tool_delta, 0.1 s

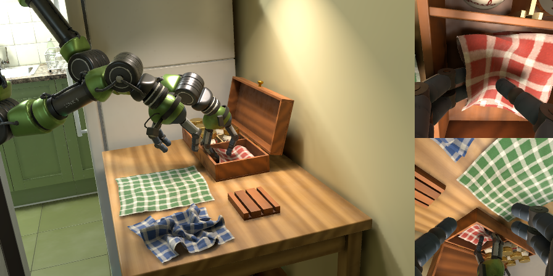R -93 350 969, 15 91 39, -93 0 36, 62, tips 0 -40 146, 12 39 147, -12 39 147. L 14 474 1219, 7 100 2, 95 -8 29, 26, tips 0 22 145, 12 -20 146, -12 -21 146. Base. Camera 522, -2 33 94, 100 7 0

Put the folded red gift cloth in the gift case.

R500500500500500500501t500501500i500500500m500500500 L500493489500500500506t500501500i500495501m500495501 B500500500
